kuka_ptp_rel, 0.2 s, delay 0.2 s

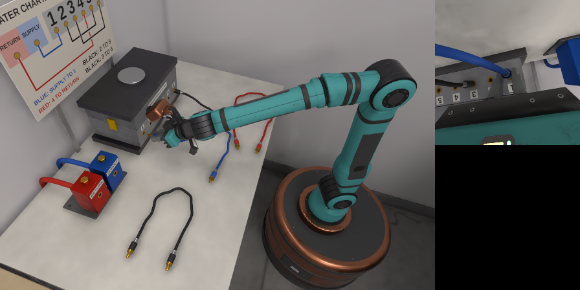R joints 3 5 108 -53 22 63, 846 -111 71, 75 -34 -57, 41 91 0, 18. Camera 741 577 821, -12 -64 -76, -99 11 6

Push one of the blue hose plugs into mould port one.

PTP_REL {A1 0.30, A2 0.71, A3 -0.77, A4 -0.32, A5 -0.52, A6 0.37}
GRIP(0.0)
